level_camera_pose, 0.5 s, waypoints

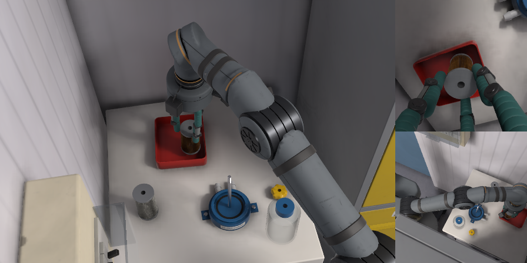R -71 968 753, -7 99 10, 44 12 -89, 47. Camera 1089, -4 79 61, 100 5 0
R482742438493599510544512411047

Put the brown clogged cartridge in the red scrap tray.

R482746438494599510544512411037
